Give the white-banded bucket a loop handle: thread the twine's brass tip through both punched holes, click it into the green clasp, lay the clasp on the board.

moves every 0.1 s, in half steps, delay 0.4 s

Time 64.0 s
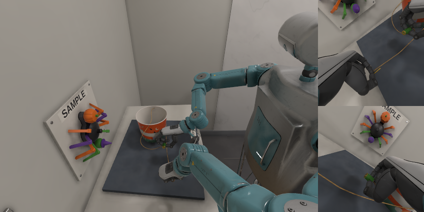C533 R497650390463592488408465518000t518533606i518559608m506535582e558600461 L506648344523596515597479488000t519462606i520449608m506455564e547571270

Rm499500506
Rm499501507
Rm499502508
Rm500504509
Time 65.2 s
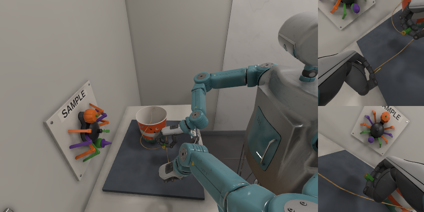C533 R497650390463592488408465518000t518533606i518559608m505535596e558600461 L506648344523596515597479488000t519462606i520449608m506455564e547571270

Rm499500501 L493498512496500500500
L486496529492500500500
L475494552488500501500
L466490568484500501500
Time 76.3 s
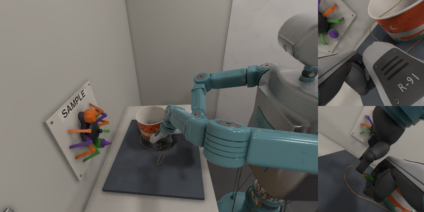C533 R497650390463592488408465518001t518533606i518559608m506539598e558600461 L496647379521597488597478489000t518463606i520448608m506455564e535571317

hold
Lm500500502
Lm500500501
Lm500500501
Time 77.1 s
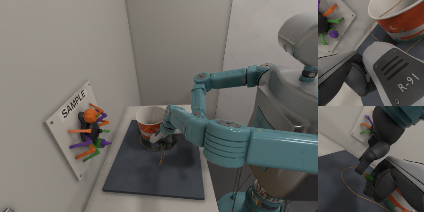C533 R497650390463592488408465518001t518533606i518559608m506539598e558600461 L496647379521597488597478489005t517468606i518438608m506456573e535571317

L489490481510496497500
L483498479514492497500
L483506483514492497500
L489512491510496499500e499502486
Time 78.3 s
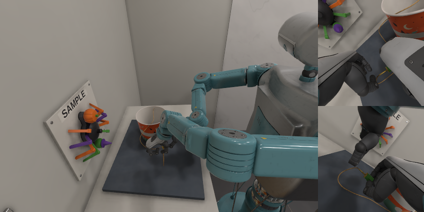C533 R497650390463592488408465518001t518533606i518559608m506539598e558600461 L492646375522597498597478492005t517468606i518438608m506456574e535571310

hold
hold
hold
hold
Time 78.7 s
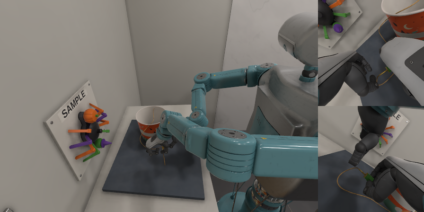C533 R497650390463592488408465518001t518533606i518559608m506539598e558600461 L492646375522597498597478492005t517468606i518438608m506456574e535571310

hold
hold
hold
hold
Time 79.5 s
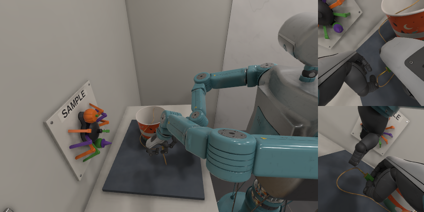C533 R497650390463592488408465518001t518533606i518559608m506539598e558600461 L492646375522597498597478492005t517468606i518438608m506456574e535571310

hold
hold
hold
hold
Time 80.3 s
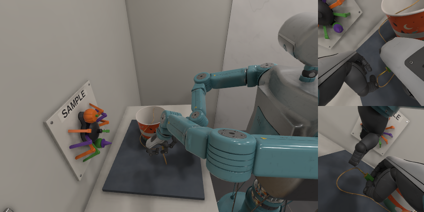C533 R497650390463592488408465518001t518533606i518559608m506539598e558600461 L492646375522597498597478492005t517468606i518438608m506456574e535571310

hold
hold
hold
hold
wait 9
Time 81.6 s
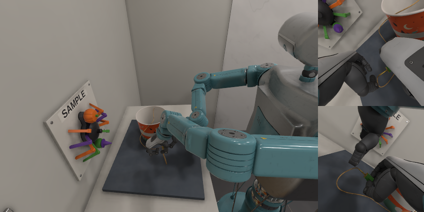C533 R497650390463592488408465518001t518533606i518559608m506539598e558600461 L492646375522597498597478492005t517468606i518438608m506456574e535571310

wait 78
L500506506500498500500
L501512510
L503512512
L503508512
R500500500498504500500 L503506514
R500500500496508500500 L503504518
R500500498496510498500 L503504518t501501500
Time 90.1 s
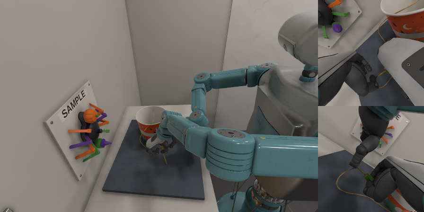C533 R497650390463592488408465518001t518533606i518559608m506539597e558600461 L492648376522597498597478492005t517468606i518438608m506456574e535572311

R500500496496510498500 L503504518
R502498494496510498500 L503504520t504501501
R502498492494508500500 L505502520500500500500t505501501
R499496490496506500500 L507502520t507501501
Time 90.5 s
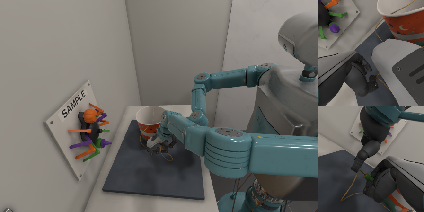C533 R497650391462592488409465521001t518533606i518559608m506539597e558600461 L493649378522597498597478493005t516468606i518438608m506456574e535573313

R499496488496506500500 L507502520
Lt509501501
R499494484498500500500 L507502518
R499494484 Lt510502502
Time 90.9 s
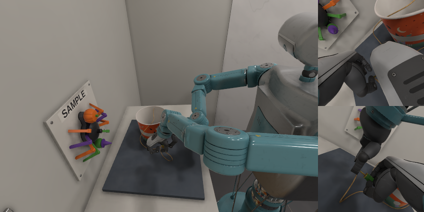C533 R497650392463592489410467529001t518533607i518559608m506539597e558602460 L492649380522597498597478493005t513467606i518438608m506456574e535574316

L509502513t511502502
R501494484500494502500 L508502508
R501494484502488502500 L506500500t512503502
R499494484504486502500 L506498494
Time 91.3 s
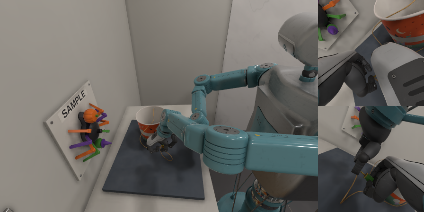C533 R497650392463592489411468533001t518533607i518559608m506539597e558602459 L492649381522598498597478493004t514467605i518438608m506456574e535574316

R499496486506488502500e494486498 L503496490t510502501
R499496488504490502500 L503496488e500488494
R499498490502492500500 L501494486
L501490486
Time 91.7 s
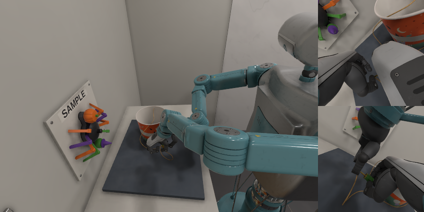C533 R497650392462592488410467530001t517533607i518559608m506539597e558602460 L492649380522597498597478493005t517468606i518438608m506456574e535574315

L499488488t502500501
L500492492t499500500
L500496498t498500500
Lt496500500
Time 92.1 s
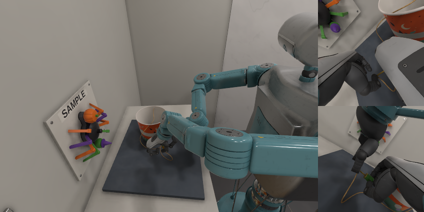C533 R497650391462592488409466522001t518533607i518559608m506539597e558600460 L492648377522597498597478493007t523469607i518438608m506456574e535572312

Rm500499500 Lt496500500
Rm500498498 Lt496499499
Lt497499499
hold
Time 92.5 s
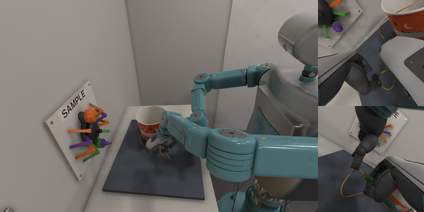C533 R497650390463592488409466522001t518533607i518559608m506539597e558600460 L492647375522597498597478493006t524469607i518438608m506456574e535571310

hold
Lt499500500
hold
hold
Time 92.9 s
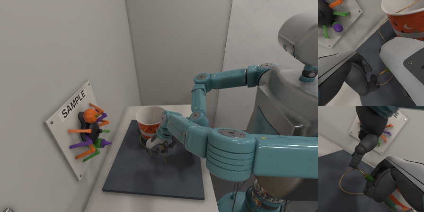C533 R497650390463592488409466522000t518533607i518559608m506538596e558600460 L492647375522597498597478493006t519468606i518438608m506456574e535571310

hold
hold
hold
hold
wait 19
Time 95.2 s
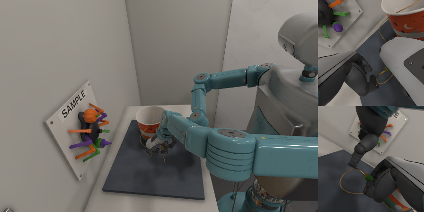C533 R497650390463592488409466522000t518533607i518558608m506537595e558600460 L492647375522597498597478493005t518468606i518438608m506456574e535571310

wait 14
L506500504502500500500
L514500507504502500500
L517500513504502500500
L515500519504502500500
L511502521
L505504518
L501504510
L500502504
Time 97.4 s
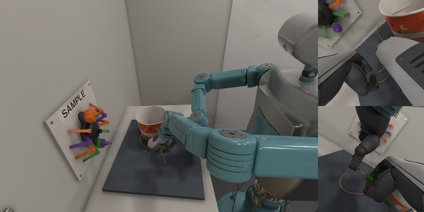C533 R497650390463592488409466522000t518533607i518558608m506537595e558600460 L495647376522598500597478492005t518468606i518438608m506456574e535571310

hold
hold
hold
hold
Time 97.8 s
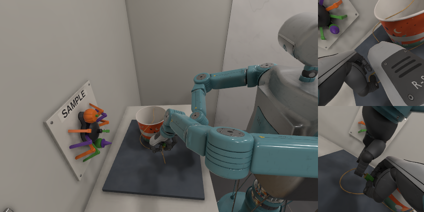C533 R497650390463592488409466522000t518533607i518558608m506537595e558600460 L496647380522597501597478491005t518468606i518438608m506456574e535572312

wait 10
Lt500495500i500505500
hold
Li500505500
Li501505500
Li501505500
Lt500499500i501505500
Lt500498500
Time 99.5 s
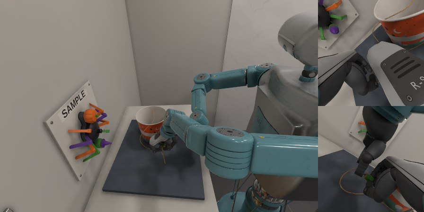C533 R497650390463592488409466522000t518533607i518558608m506537595e558600460 L496647380522597501597478491001t518464606i518441608m506456574e535572312

Lt500496500
Lt500500499i500501499
Lt500498498i500504497m500500499
Lm500500497
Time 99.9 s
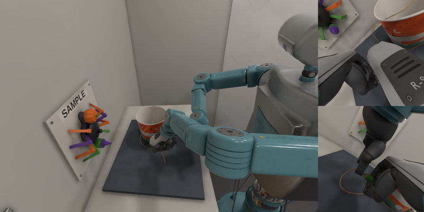C533 R497650390463592488409466522000t518533607i518558608m506537595e558600460 L496647380522597501597478491000t518463606i519447608m506456574e535572312

Lt501497499i501504498
Lm500500497
Lm500500497
Lm500500497
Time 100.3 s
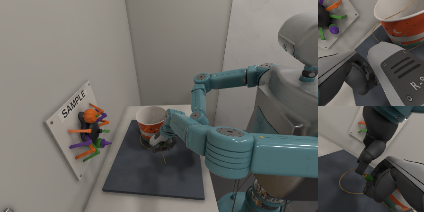C533 R497650390463592488409466522000t518533607i518558608m506537595e558600460 L496647380522597501597478491000t518462606i519448608m506456574e535572312

R500498500 Lm500500497
hold
Lt500497498m500500497
R500500500
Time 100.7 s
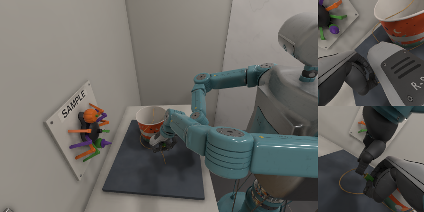C533 R497650390463592488409466522000t518533607i518558608m506537595e558600460 L496647380522597501597478491000t518462606i520448608m506456569e535572312

L500500498
L500500496
hold
hold
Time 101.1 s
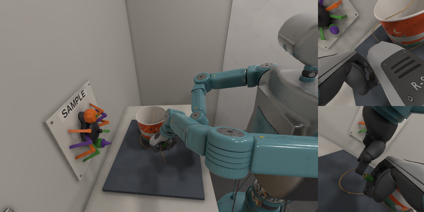C533 R497650390463592488409466522000t518533607i518558608m506537595e558600460 L496647380522597501597478491000t518462606i520448608m506456566e535572312

hold
L500500498
hold
hold
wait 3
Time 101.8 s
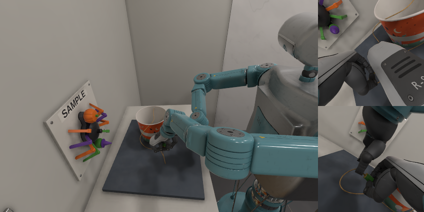C533 R497650390463592488409466522000t518533607i518558608m506537595e558600460 L496647380522597501597478491000t518462606i520448608m506456565e535572312

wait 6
Lt500498499i500502499
Lt500499500i500501500
Lt500501500i500499500
Lt500502500i500498500
Lt500503500i500497500
Lt500503500i500497500
Lt500507500i499491500m500500503
Lt499512500i498486500m500500506
Lt499510501i498486500m500500506
Lm500500505
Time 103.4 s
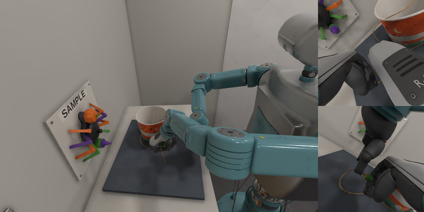C533 R497650390463592488409466522000t518533607i518558608m506537595e558600460 L496647379522597501597478491000t518463606i520447608m506456565e535572311

Lt500502500m500500503
Lm500500502
hold
Lm500500501
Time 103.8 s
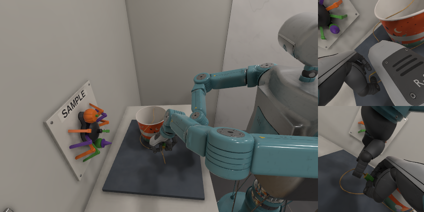C533 R497650390463592488409466522000t518533607i518558608m506537595e558600460 L496647379522597501597478491014t517474606i518433608m506456570e535572311

L500498498
L498494496
L495486490
L497474476500500502500
R498502500 L501466458500500504500
R494506498502500496500 L512464431501500510500e514460427
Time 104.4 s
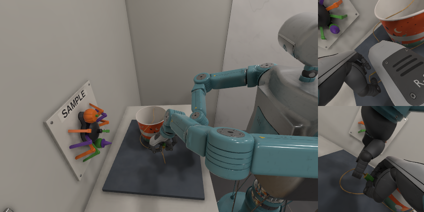C533 R497650390463592488409466522000t518533607i518558608m506537595e558600460 L496647379522597501597478491018t517476606i517430608m506456574e535572311

R486516499505498488500 L521464411501502514500
R474528498509496477500 L526464398501502516500
R466538498510494471500 L528466394499502516500
R462540498512494467500 L530466394499502516500e550478393
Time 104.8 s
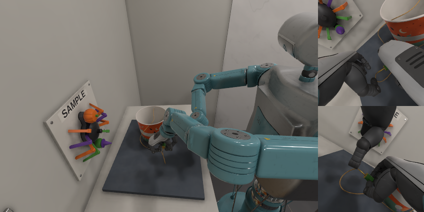C533 R496650391463592488409466522000t518533607i518558608m506537595e558600460 L496643375521598501597479491018t517476606i517429608m506456574e536569306

R462540498512494467500 L530466396499502516500e560484392
R466540496510494471500 L530466396499500518500e568496394
R474536498507496478500 L528468396499500516500e576508397
R486528499505498488500 L526468404499502514500e582514403
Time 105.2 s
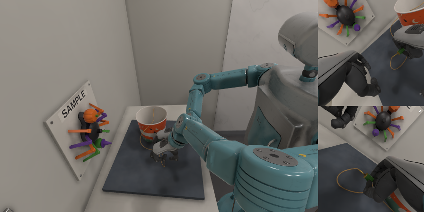C533 R492656390477597493404478518000t518533607i518558608m506537595e556599456 L500635354509600501599491490018t517476606i517429608m506456574e542562284

R494522500 L523476420499502512500e574520425
R498516500 L515484451498500508500e549510455
R500512502 L507494478e521506483
L500498494500500500500
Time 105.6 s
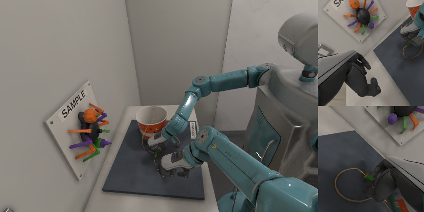C533 R486664390498600499401498513000t518533607i518558608m506537595e553599446 L506628332496600502599504489018t517476606i517429608m506456574e556561262

hold
R500500500 L498500500
hold
hold
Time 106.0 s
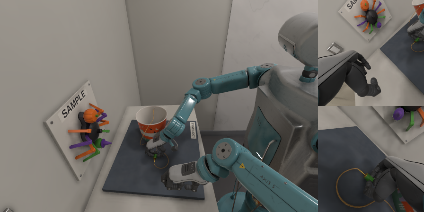C533 R485668390500600501401500513000t518533607i518558608m506537595e553600444 L509624321490599501599511488018t517476606i517429608m506456574e567564251

hold
hold
hold
hold
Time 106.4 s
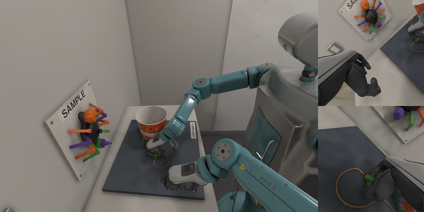C533 R485668390499600501401499513000t518533607i518558608m506537595e553600444 L509624321490599501599510488018t517476606i517429608m506456574e567564251

Rt500503499i502493496m500502488
Rt499493500i499510499m500508478
Rt498486499i498518499m500508480
Rt498485498i497521499m500503493
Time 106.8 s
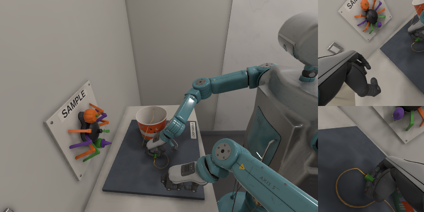C533 R485668390499600501401499513000t518533607i518558608m506537595e553600444 L509624321490599501599510488018t517476606i517429608m506456574e567564251

Rt499491501i498510500m500500499
Rt500498500i499501500m500499501
Rt500501500i500497501
Ri500497501
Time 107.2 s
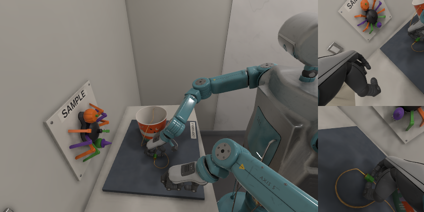C533 R485668390499600501401499513014t517526607i518567607m506544575e553600444 L509624321490599501599510488018t517476606i517429608m506456574e567564251

hold
hold
hold
hold
